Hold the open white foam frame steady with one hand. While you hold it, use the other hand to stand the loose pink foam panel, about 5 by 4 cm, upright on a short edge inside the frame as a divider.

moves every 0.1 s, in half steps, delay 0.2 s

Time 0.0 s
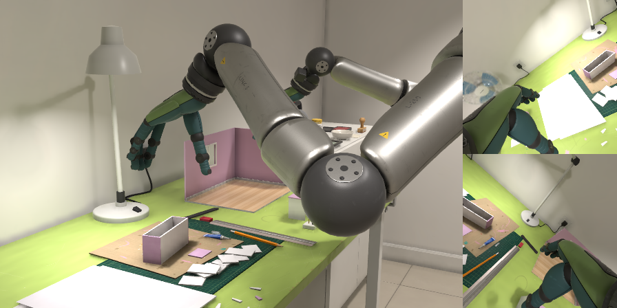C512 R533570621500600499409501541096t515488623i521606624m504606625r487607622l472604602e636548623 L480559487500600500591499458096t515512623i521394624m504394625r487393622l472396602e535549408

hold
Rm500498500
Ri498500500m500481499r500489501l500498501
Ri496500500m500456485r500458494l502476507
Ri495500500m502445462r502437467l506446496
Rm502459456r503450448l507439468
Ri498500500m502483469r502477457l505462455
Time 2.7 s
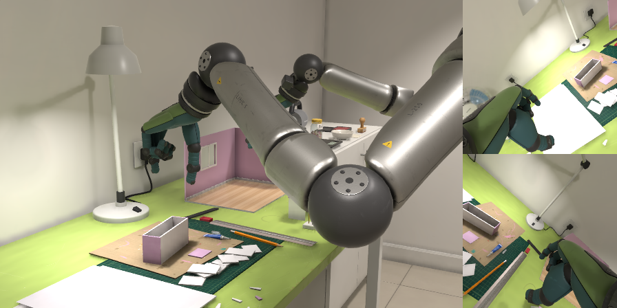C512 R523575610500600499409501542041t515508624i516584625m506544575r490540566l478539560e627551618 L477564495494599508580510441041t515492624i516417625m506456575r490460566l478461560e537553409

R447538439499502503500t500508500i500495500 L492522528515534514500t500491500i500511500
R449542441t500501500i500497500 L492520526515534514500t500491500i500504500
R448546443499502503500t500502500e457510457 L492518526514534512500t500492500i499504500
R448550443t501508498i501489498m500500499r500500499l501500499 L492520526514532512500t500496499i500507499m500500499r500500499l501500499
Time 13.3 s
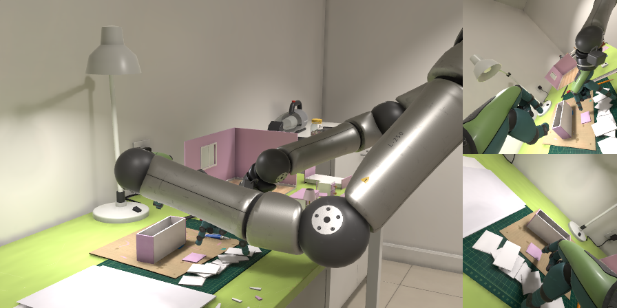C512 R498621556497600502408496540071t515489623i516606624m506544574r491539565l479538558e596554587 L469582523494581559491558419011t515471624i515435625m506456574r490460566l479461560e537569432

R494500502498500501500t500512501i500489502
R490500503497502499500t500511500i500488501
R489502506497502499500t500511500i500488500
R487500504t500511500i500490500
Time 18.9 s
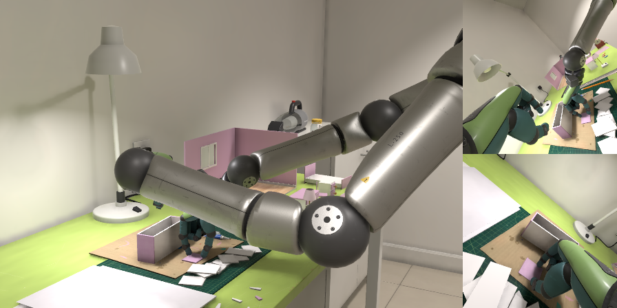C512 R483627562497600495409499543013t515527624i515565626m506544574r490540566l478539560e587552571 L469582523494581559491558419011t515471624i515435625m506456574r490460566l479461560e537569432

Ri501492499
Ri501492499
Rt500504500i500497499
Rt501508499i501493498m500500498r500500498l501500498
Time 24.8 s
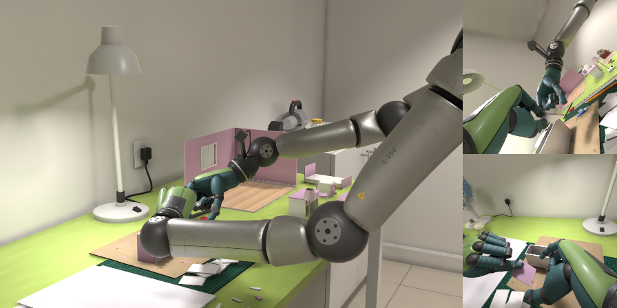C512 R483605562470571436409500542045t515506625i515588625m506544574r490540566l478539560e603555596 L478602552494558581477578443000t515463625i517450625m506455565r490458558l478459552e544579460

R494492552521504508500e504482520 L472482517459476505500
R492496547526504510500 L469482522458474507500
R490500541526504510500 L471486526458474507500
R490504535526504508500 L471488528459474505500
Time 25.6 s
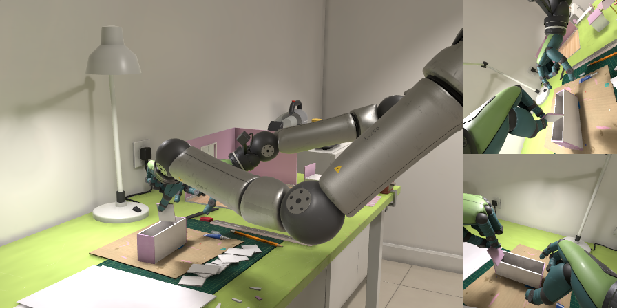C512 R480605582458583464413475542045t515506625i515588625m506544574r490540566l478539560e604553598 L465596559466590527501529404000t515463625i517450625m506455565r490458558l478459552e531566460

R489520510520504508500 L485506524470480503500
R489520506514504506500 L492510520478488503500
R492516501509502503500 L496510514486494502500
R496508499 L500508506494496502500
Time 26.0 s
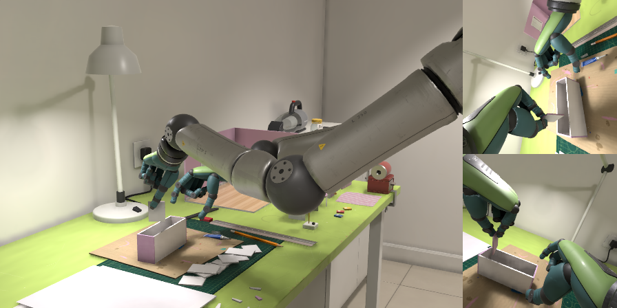C512 R477608586453585478416463540045t515506625i515588625m506544574r490540566l478539560e603558592 L460597564461592498516504401000t515463625i517450625m506455565r490458558l478459552e528561473

Lt503489497i501506498r500499499
hold
hold
R496514499500498500500t500503500i500495500
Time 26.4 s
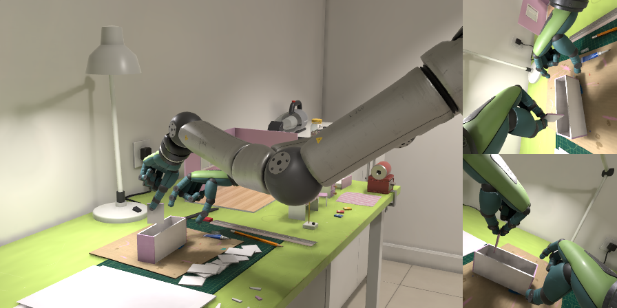C512 R476610586452586481416461539045t515506625i515588625m506544574r490540566l478539560e602559591 L460598565460591493518500402000t515463625i517450625m506455565r490458558l478459552e528560475

R488526495
R483530493t500503500i500495500 L498500501
R483528493t500503500i500495500
R486524494t500503500i500495500
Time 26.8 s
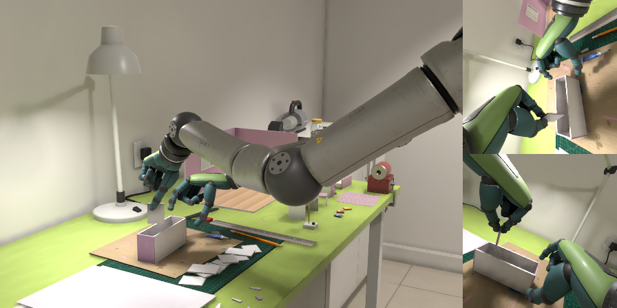C512 R475613586452586481416462538041t515508625i515584625m506544574r490540566l478539560e600558589 L460598565460591493518500402000t515462625i517449625m506455565r490458557l478459552e528560475

R491522497t500503500i500499500
R493512498t500503500i500502500
R496502501t500503500
Rt500504500
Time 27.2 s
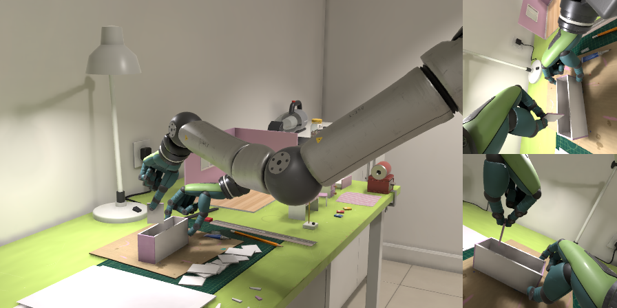C512 R472618584452586480416461538036t515511625i515579625m506544574r490540566l478539560e594555582 L460598565460591493518500402000t515462625i517449625m506455565r490458557l478459552e528560475

R500502500t500504500
Rt500504500
Rt500504500
Rt500504500
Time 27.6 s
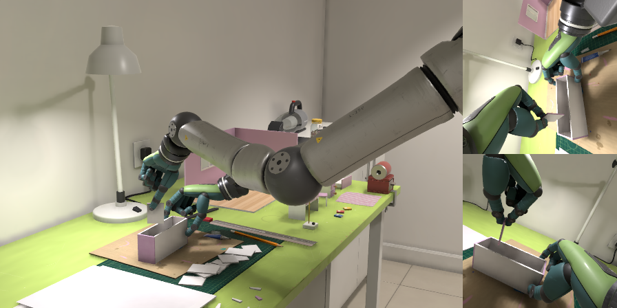C512 R471619584452586481416461538033t515515625i515582625m506544574r490540566l478539560e593554581 L460598565460591493518500402000t515462625i517449625m506455565r490458557l478459552e528560475

Rt500504500
Rt500504500
Rt500504500
Rt500500499i500499500
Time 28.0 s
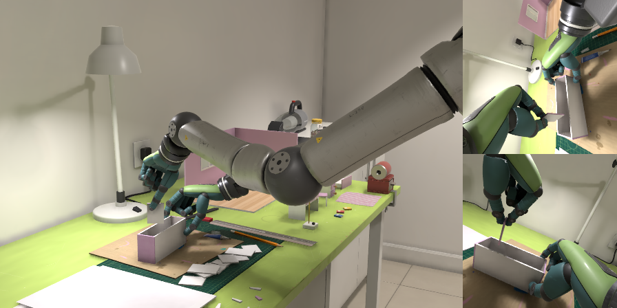C512 R471619584452586481416461538029t515519625i515583625m506544574r490540566l478539560e592554581 L460598565460591493518500402000t515462625i517449625m506455565r490458557l478459552e528560475

Rt500503499i500494500m500500499r500500499l501500499
Rt501504499i501493500m500500497r500500497l501500497
hold
Rt500506500m500500497r500500497l500500497
Rt500506499m500500497r500500497l500500498
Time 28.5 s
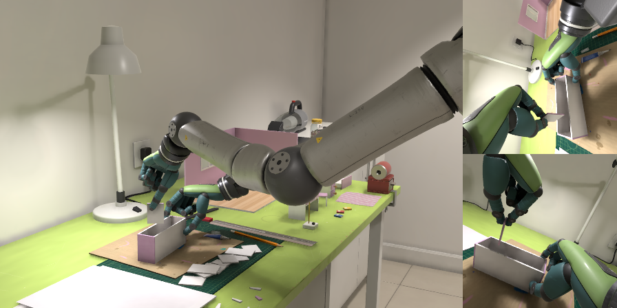C512 R471619584452586481416461538027t515520624i515581625m506544572r490540564l479539558e592554581 L460598565460591493518500402000t515462625i517449625m506455565r490458557l478459552e528560475

Ri500495500m500500497r500500497l500501498
Rm500500497r500501498l500501498
hold
hold
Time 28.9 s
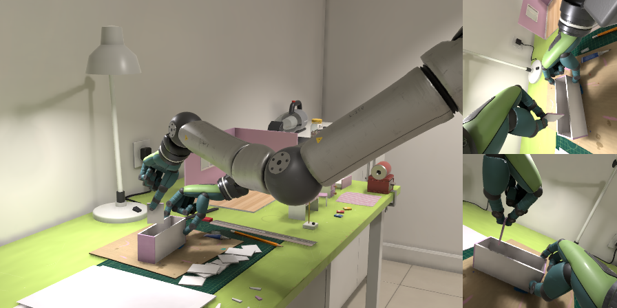C512 R471619584452586481416462538026t515521624i515581626m506544568r490540561l479540555e593554581 L460598565460591493518500402000t515462625i517449625m506455565r490458557l478459552e528560475

Rm500500499r499501499
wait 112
L501502502
L501506504503496501500
L502510506504492501500
L502510506506490500500
L502510506506490500500
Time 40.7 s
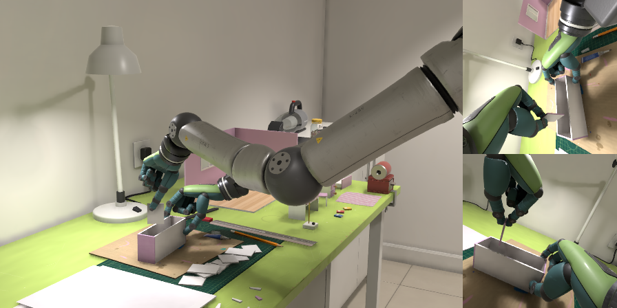C512 R471619584452586481416462538026t515521624i515581626m506544566r490542559l478540554e592554581 L460599565460591493520501402000t515462625i517449625m506455565r490458557l478459552e529561475

L502512506504492501500
L501512502
L500510500
L499512498
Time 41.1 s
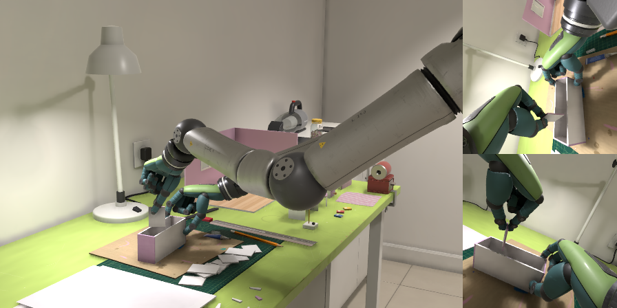C512 R471619584452586481416462538026t515521624i515581626m506544566r490542559l478540554e592554581 L460602567460591494526505404000t515462625i517449625m506455565r490458557l478459552e531563476

L500512500498508501500
L500512500498514501500
L497510499500518500500
L500510500500522500500
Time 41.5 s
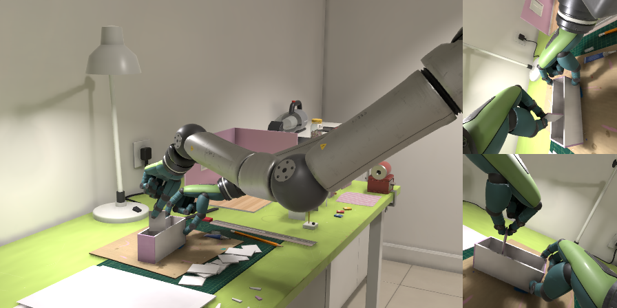C512 R471619584452586481416462538026t515521624i515581626m506544566r490542559l478540554e592554581 L460604566460591494524504403000t515462625i517449625m506455565r490458557l478459552e531563476

L500510500500524500500
L500512500500524500500
L500512500500524500500
L502512499500522500500
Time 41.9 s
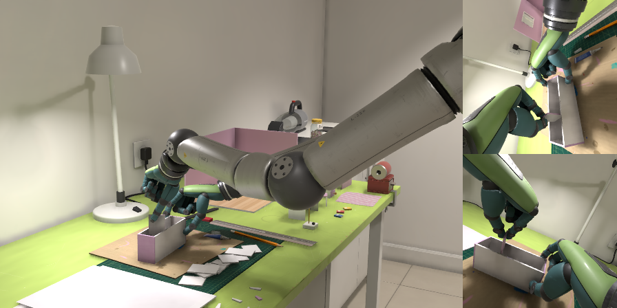C512 R471619584452586481416462538026t515521624i515581626m506544566r490542559l478540554e592554581 L460606567459591501506504400000t515462625i517449625m506455565r490458557l478459552e529561475

L502512499500522500500
L500512500500520500500
L500510500500518500500
L500510500500516500500
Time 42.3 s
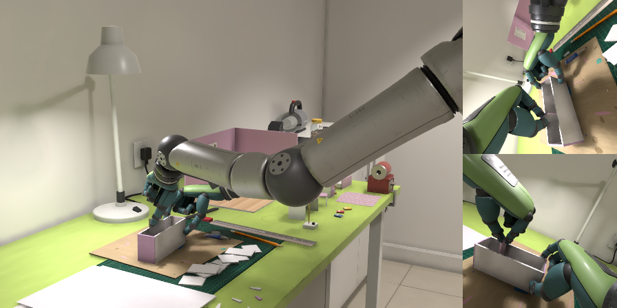C512 R471619584452586481416462538026t515521624i515581626m506544566r490542559l478540554e592554581 L460609567460591507491504400000t515462625i517449625m506455565r490458557l478459552e528560475

L500512500500514500500
L500512500500510500500
L500512500500508500500
L500512500500506500500
